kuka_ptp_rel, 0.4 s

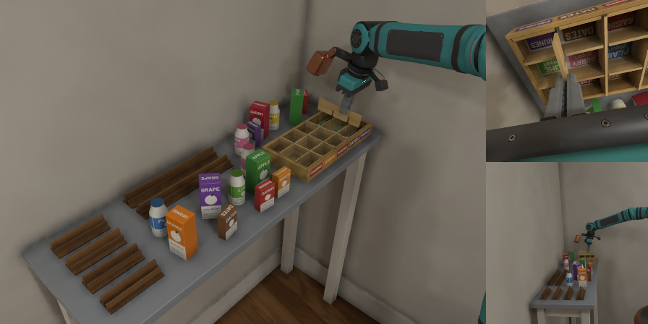R joints 10 3 102 5 66 -29, 712 -94 95, 17 5 -98, -30 96 0, 3. Camera -95 701 685, 71 -40 -58, -49 -87 0

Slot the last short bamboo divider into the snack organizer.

PTP_REL {A1 0.01, A2 0.21, A3 0.81, A4 0.14, A5 -0.91, A6 -0.64}
GRIP(0.0)
